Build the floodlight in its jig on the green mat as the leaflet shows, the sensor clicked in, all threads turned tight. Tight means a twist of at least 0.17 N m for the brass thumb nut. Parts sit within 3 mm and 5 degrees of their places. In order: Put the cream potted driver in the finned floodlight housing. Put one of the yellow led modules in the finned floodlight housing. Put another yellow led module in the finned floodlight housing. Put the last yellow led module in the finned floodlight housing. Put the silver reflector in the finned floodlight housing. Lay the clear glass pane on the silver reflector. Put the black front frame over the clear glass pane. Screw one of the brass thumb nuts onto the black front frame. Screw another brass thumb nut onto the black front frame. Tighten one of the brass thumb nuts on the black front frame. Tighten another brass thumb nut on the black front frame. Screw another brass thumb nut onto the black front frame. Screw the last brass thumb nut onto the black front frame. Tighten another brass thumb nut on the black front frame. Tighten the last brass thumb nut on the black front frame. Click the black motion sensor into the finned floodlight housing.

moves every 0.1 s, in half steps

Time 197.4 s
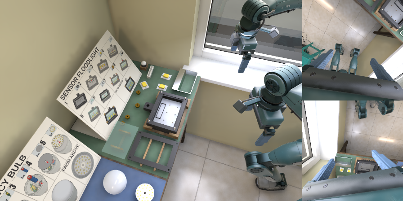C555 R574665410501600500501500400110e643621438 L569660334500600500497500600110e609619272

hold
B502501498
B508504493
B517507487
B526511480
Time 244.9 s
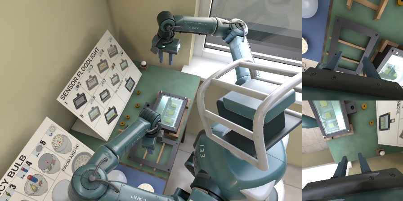C555 R506691435501600500406501535033e577658444 L489725347500600500529500596062e453644286

hold
hold
hold
L504512500500498500500
L510524497500496500505
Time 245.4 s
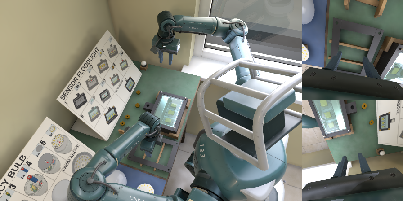C555 R506691435501600500406501535033e577658444 L489727346500600500534500594062e452646286

L508528497
L502526500
L500516500
L500504500500500500511
hold
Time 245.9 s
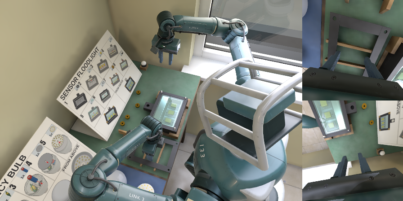C555 R506691435501600500406501535033e577658444 L490732345500600499532501595076e452648288

L500500500
hold
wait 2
L500470500
L500438502500498500500
L505418518500482500500e517454493
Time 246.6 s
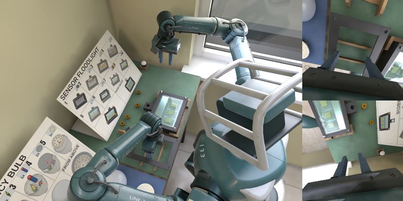C555 R506691435501600500406501535033e577658444 L490724346500600500530500595076e452645286

L513416537500460500500e527448514
L528438572500430500500e541454557
L538470599500406500500e552466592
L542490615500394500500e561476607
L542498615500392500500e569486605
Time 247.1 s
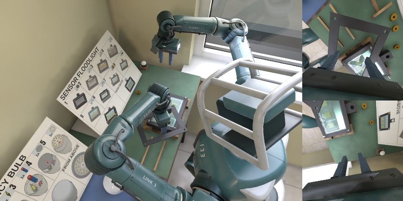C555 R506691435501600500406501535033e577658444 L499713369500600499455501589076e464635303

L542508615502392500500
L539516609502398502500
L529526584502420502500
L518534553502446500500
L506524526502472500500
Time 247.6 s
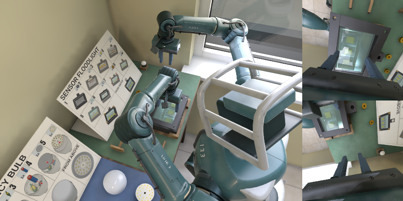C555 R506691435501600500406501535033e577658444 L507719391500600499407501536076e481637325

hold
L500500500
hold
L500500500500500500500
hold
L500502500
L500504500
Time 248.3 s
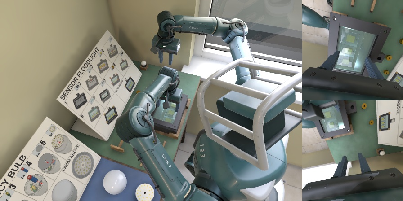C555 R506691435501600500406501535033e577658444 L507719391500600500406500534076e481638326

L500508500
L500510500
L500512500
L500512500
L500510500
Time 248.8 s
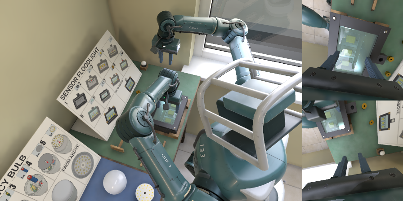C555 R506691435501600500406501535033e577658444 L507722392500600500406500534076e481639327

L500510500
L500510500
hold
hold
L500500500500500500490
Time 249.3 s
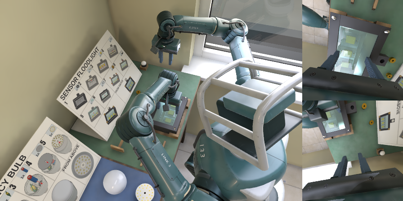C555 R506691435501600500406501535033e577658444 L507724391500600499406500534076e481640327

hold
hold
hold
L500496500
L500474500500496500500
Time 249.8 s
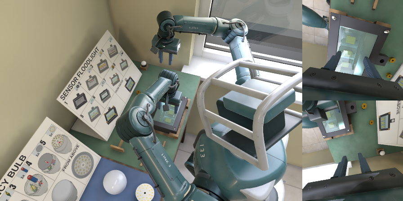C555 R506691435501600500406501535033e577658444 L507723391500600499406500534066e481640327

L494452500500484500491
L470456498500450500500e507468483
L446474496500418500483
L433488495500402500500
L429496496500396500493
